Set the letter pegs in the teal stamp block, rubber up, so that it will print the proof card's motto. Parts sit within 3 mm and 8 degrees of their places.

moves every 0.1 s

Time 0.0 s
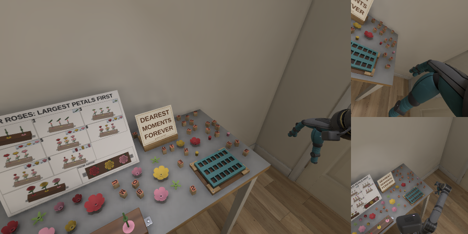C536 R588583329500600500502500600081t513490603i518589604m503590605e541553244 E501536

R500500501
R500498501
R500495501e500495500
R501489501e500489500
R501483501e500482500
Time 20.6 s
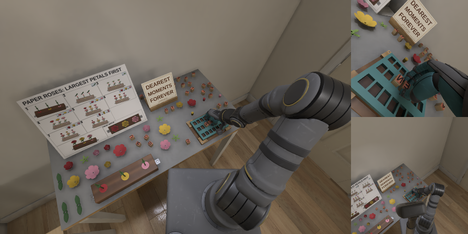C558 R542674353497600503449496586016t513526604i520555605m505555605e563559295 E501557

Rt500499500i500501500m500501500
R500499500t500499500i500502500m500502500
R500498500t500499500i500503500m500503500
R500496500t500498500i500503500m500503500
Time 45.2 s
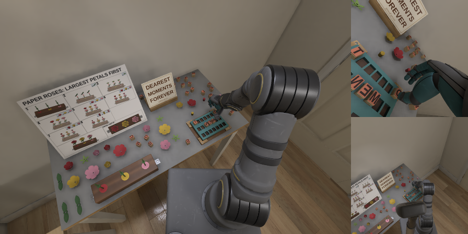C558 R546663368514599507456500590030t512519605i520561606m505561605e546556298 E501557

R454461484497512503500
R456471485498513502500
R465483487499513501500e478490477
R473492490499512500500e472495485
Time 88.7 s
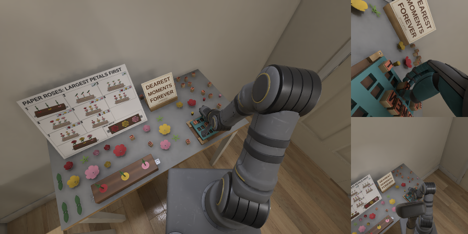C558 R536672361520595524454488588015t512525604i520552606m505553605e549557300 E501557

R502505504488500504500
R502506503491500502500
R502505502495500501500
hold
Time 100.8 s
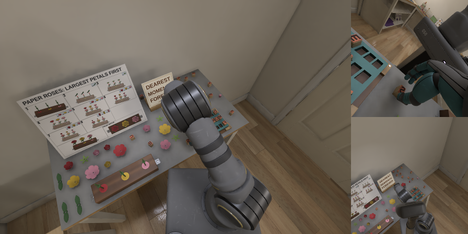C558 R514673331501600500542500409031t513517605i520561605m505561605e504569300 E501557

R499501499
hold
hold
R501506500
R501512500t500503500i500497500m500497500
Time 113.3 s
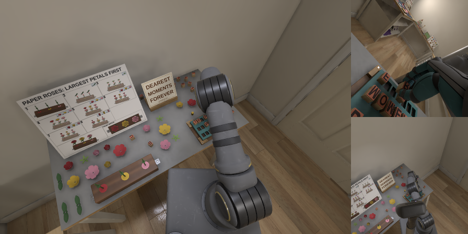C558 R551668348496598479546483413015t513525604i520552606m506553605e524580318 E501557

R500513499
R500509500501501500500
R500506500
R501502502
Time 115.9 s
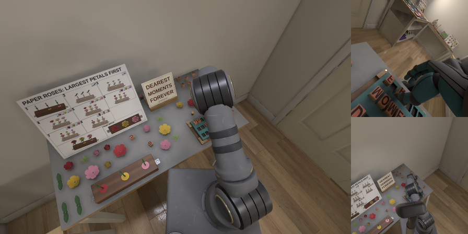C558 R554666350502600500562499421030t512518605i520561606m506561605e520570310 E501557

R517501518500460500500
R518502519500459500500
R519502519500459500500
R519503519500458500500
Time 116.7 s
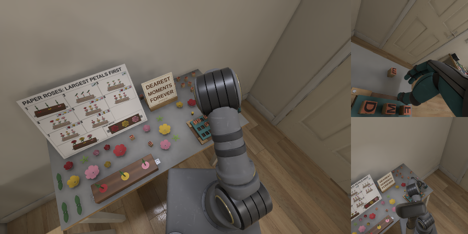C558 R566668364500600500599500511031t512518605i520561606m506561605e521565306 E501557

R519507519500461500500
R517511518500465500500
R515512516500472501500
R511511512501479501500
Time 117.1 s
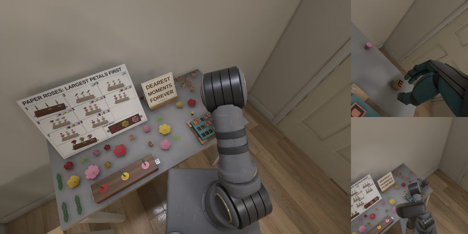C558 R572671370500600499585500553031t512518605i520561606m506561605e525566309 E501557

R507507507501487500500
hold
hold
hold
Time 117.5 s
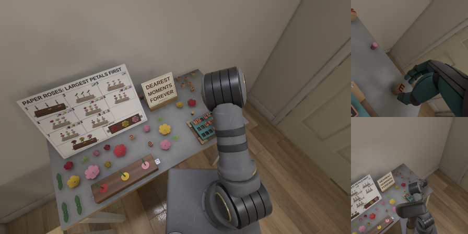C558 R574673372500600500578500562031t512518605i520561606m506561605e525568310 E501557

R501506501
R502513501t500504500i500495500m500497500
R501515501t500506500i500493500m500495500
R501511501i500493500m500495500
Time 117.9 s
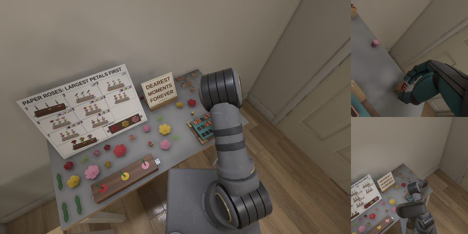C558 R574676372500600500579500562025t513521605i520557606m506559605e524571312 E501557

R501506500t500505500i500493499m500495500
R501502500t500504500i500493499m500495500
Rt500499500i499498500m500495500
R500499500t500503499i499498499m500499499
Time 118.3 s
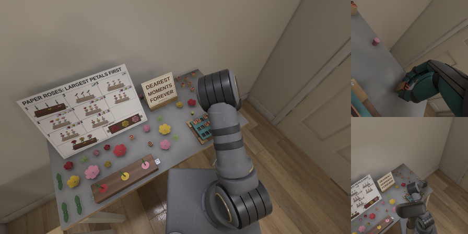C558 R574678372500600500579500562017t512523605i521552606m506553606e523572313 E501557

R500492500t501509498i499497499m500498499
R499483499500501500500t502515496i499494498m500496498
R494475493502508500500t502515496i499493498m499495498
R488472485504517499500i499492498m499494498e486480478
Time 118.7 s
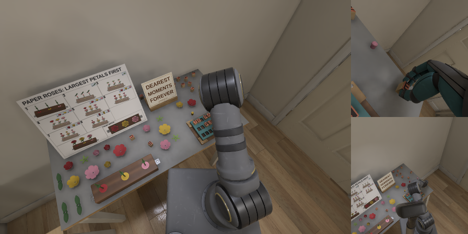C558 R574673372500600501580499560016t513525604i520552606m506554605e524568310 E501557

R480471479506527498500e477482474
R475473475506534497500t501514496e476484474
R472481474504538497500
R471490474503540497500
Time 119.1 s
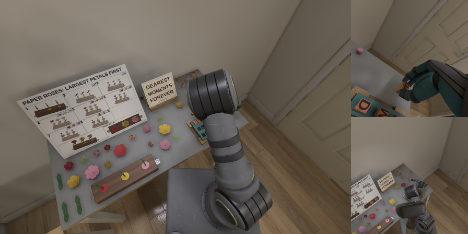C558 R566664364504600507596494526015t512525604i521552606m505553605e516563301 E501557

R470498474502541497500
R469500474501542497500
R468500474501542497500
R467500474501542496500
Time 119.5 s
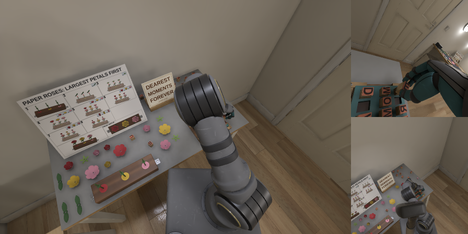C558 R555663354511599506597490476015t512525604i521552606m505553605e510565300 E501557

R466500475501541496500
R466501475500541495500
R469504477500539496500
R472506479500536496500
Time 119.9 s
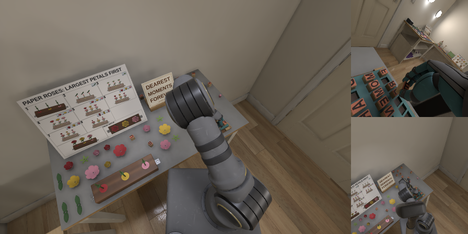C558 R543663345519598500572486432015t512525604i521552606m505553605e506570302 E501557

R478507484500529498500
R484507488500522499500
R492505494500513500500
R497502498500506500500
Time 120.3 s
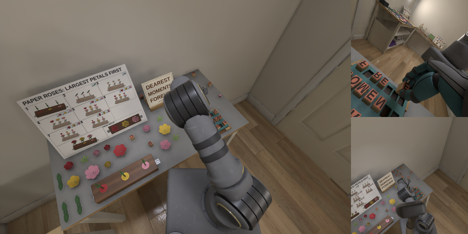C558 R537666340520598495549485414015t512525604i521552606m505553605e505574305 E501557

R500500500500502500500
hold
hold
R501506500500506498500
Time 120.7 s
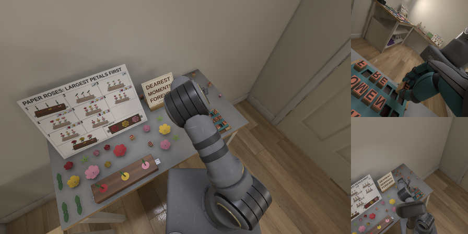C558 R536666340520598494547485413015t512525604i521552606m505553605e505574305 E501557

R501511500500511496500
R501514500500510496500
R501512500
R501509500
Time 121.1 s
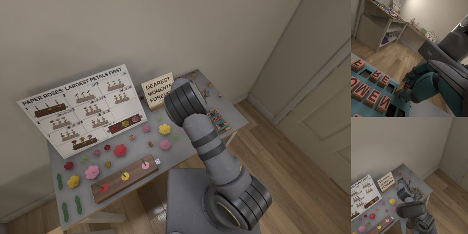C558 R537670340524597492538483409015t512525604i521552606m505553605e505579308 E501557

hold
R499502501
R498501501501500501500
R499501500502500504500
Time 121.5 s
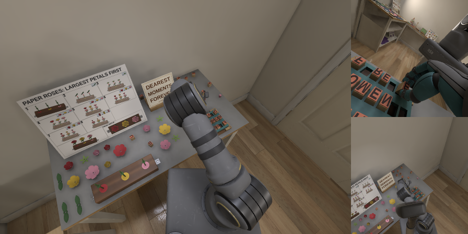C558 R536671340523597492538484409015t512525604i521552606m505553605e505580309 E501557

R501501500503500508500
R504502499503500512500
R505503499503500514500t503514496i498492497
R505505499503500512500
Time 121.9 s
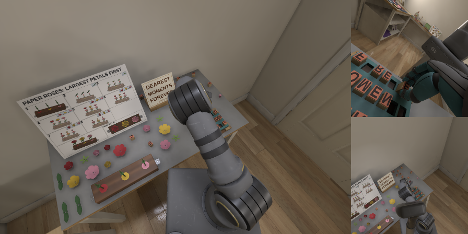C558 R536672340511599496539492408015t512525604i520552606m505554605e508576308 E501557

R505505499503500509500
R503504499
R502502500
hold
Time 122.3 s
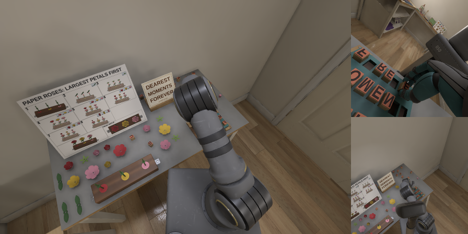C558 R537674340504600499540497408015t513525605i520552606m505553605e510574308 E501557

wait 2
R501499500t501507498i499496499m500497499
Rt500501500i500499500m500499500
Rt500499500i500501500m500501500
R501499500t500499500i500502500m500502500
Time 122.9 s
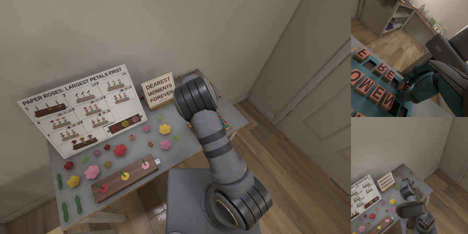C558 R537674340504600499539497408018t512523605i520553606m505554606e510574308 E501557

R501498500t500498500i500502500m500503500
R501496500t500498500i500503500m500503500
R500490500t500496500i500506500m500504500
R500485502500498500500t500499500i500503500m500501500
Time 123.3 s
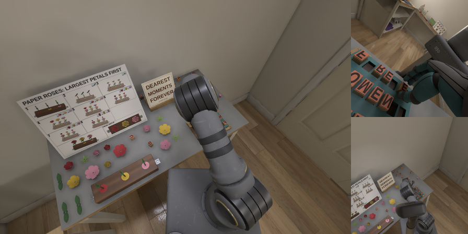C558 R537672340504600499539497408025t512520605i520558606m505558606e510573308 E501557

R498484512500490500500t501499500i500503500m500502500
R495487524501479499500
R491493538501468499500
R488497547502462498500
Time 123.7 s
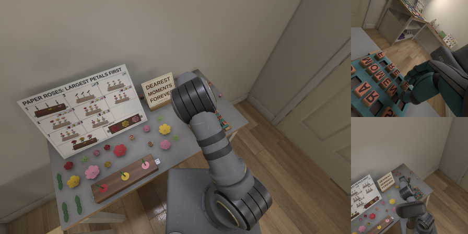C558 R535668349505600501563498422027t513520605i520559606m505560606e509573307 E501557

R487500552502459498500
R486501554503458498500
R487502555504458499500
R487503556504458499500
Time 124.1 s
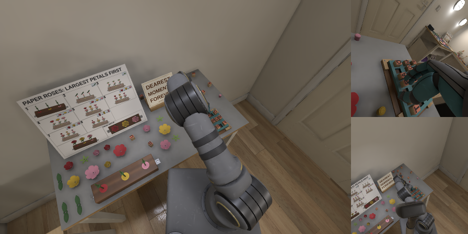C558 R530668369505600506593498463027t513520605i520560606m505560606e505578308 E501557

R487503556504458500500
R488503556504458500500
R489503556505458501500
R490502556505458502500
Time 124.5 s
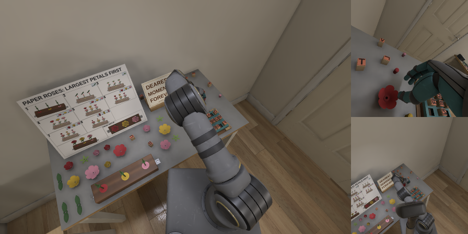C558 R526669389500599512599498514027t513520605i520560606m505560606e505582310 E501557

R491503554504457503500
R492502553504457503500
R494503551504456504500
R496503549503456504500
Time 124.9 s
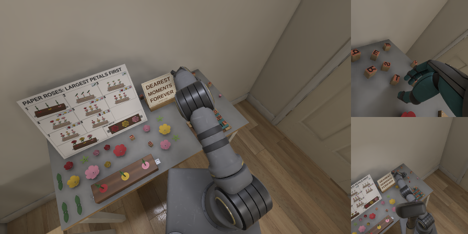C558 R522670408490599513578500562027t513520605i520560606m505560606e511584315 E501557

R497505546503457504500
R497505542503461504500
R498506536502469503500
R500506529502477502500
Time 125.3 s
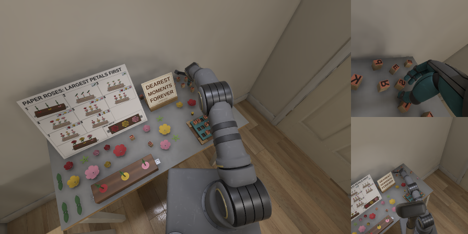C558 R520672422483598508543501590027t513520605i520560606m505560606e527591323 E501557

R502505517501487502500
R502503508
hold
hold
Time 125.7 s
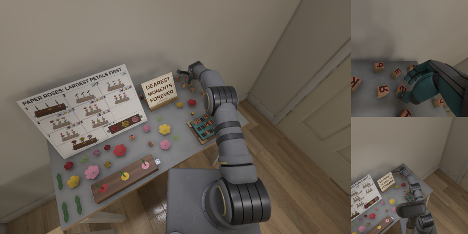C558 R520673425481598507536500593027t513520605i520560606m505560606e532597325 E501557

hold
R501506500
R502512500t500504500i500495500m500496500
R501515500t500506500i500493500m500494500
R501511500t500506500i500493500m500494500
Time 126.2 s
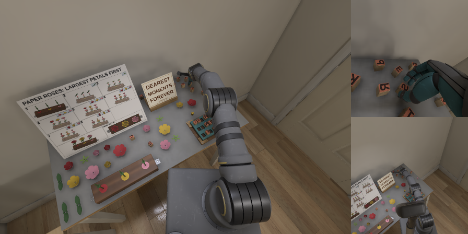C558 R521677425480598507536501593021t513523605i520556606m505556606e532599325 E501557

Rt500505500i500493500m500494500
Rt500505500i500493500m500494500
Rt499500499i500498499m500494499
R501499500t500506498i499496498m500498498
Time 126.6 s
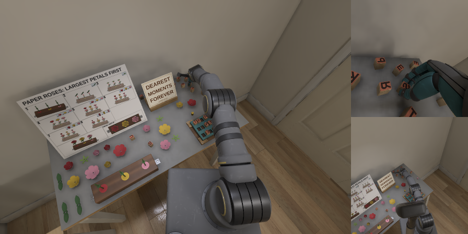C558 R521678425480598507536500593013t513525605i521550606m505551606e532600326 E501557

R501492500t501512496i499495497m500497497
R500482498t501517495i499493498m500496498
R499473489499505497500m500495498
R498470476498510494500m500494498
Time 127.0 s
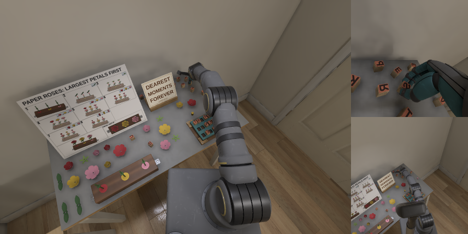C558 R521674424481598507538500593011t513527604i521551606m505552605e531595324 E501557

R498471460497517491500t502513496i498492497
R500475448497521490500e458451468
R502483440498522491500
R503491436499522492500
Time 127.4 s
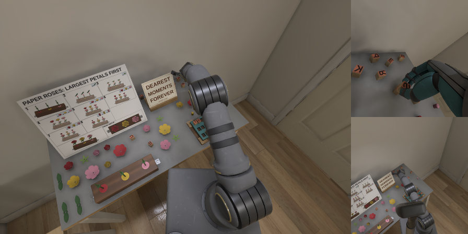C558 R521665408493599507557498582011t513527604i520550606m506551605e518578315 E501557

R504497433500520493500
R504498432501518494500
R505499432502517495500
R506499432502515496500
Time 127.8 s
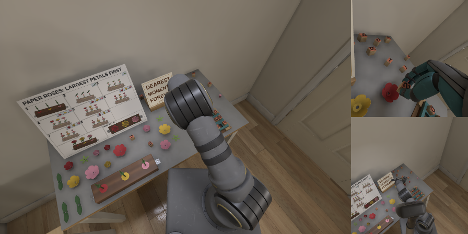C558 R522664384501600510574492567011t513527604i520550606m506551605e504569300 E501557

R508499432502514496500
R509499433502513496500
R510500436502511496500e490487462
R510502442501509497500
